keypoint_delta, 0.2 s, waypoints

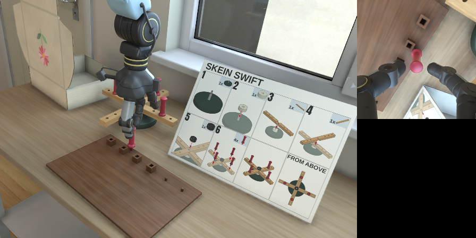R -77 465 735, 0 100 -1, 21 1 98, 35, tips 0 -30 176, 30 123 159, 0 28 178, -30 123 159. Camera 560, 6 50 86, 99 -11 0

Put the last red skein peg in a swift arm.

R500539500499499495502499503t500500500i500503497m500501500r500503497
